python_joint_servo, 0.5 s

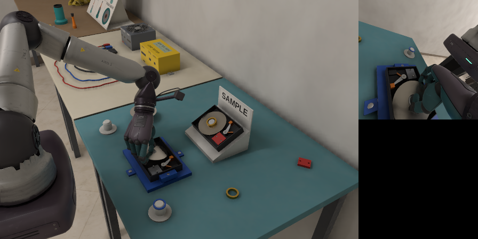R joints -81 75 -64 101 36 80 127, 365 130 31, 1 -14 -99, -58 -81 11, 21, tips 17 20 106, 17 68 108, 6 44 67, -10 42 59, -22 41 54. Torso joints 676. Base. Camera 187 -552 668, 31 76 -58, 92 -38 -1
arm.servo_j([-1.408, 1.302, -1.125, 1.767, 0.633, 1.402, 2.219])
arm.gripper.move(0.021)
arm.move_thumb(0.017, 0.020, 0.106)
arm.move_index(0.017, 0.068, 0.108)
arm.move_middle(0.006, 0.044, 0.067)
arm.move_ring(-0.010, 0.042, 0.059)
arm.move_little(-0.022, 0.041, 0.054)
torso.move(0.676)
base.move(0.000, 0.000, 0.000)

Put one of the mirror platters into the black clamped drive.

arm.servo_j([-1.410, 1.301, -1.126, 1.765, 0.630, 1.406, 2.220])
arm.gripper.move(0.033)
arm.move_thumb(0.015, 0.012, 0.109)
arm.move_index(0.016, 0.076, 0.107)
arm.move_middle(0.006, 0.043, 0.073)
arm.move_ring(-0.010, 0.042, 0.063)
arm.move_little(-0.022, 0.040, 0.057)
